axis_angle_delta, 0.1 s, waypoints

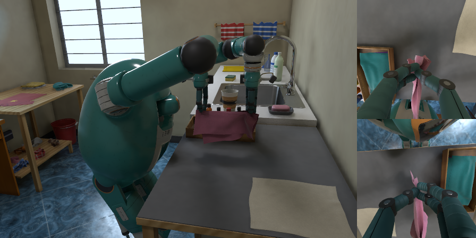R 281 6 182, 0 0 -100, -4 100 0, 0, tips 0 -2 143, 12 9 144, -12 6 146. L 467 20 184, 1 1 -100, 5 -100 -1, 0, tips 0 5 143, 12 -2 147, -12 -8 143. Base. Camera 516 -1000 524, -29 89 -35, 95 30 -4

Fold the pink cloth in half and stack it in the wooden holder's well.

right position: 0.3 -3.8 -0.9; rotation: 0.48 0.21 0.85 0.4; gripper: 0.0; thumb: 0.0 1.4 -0.8; index: 0.0 -0.8 -0.3; middle: 0.0 -1.4 -0.7
left position: 0.3 -3.8 -0.9; rotation: -0.46 0.86 -0.23 0.3; thumb: 0.0 -1.5 -0.9; index: 0.0 1.8 -1.0; middle: 0.0 0.5 -0.2
base: 0.0 0.0 0.0
